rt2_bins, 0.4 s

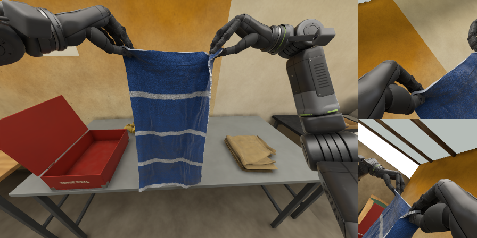R 468 -128 631, 7 82 -57, 5 57 82, 0, tips 15 40 125, 22 51 126, 4 51 127, -12 47 122, -28 49 109. L 466 110 632, 67 -46 -58, -48 32 -82, 0, tips 14 -41 124, 22 -52 126, 6 -54 127, -13 -47 121, -28 -49 110. Base. Head -3 29. Camera 94 -5 633, 87 -4 -50, -5 -100 0

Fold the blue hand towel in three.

0 126 129 129 128 128 128 255 128 128 128 128 128 128 128 128 128 128 128 128 128 128 128 126 129 129 128 127 128 255 128 128 128 128 128 128 128 128 128 128 128 128 128 128 128 81 127 128 128 128
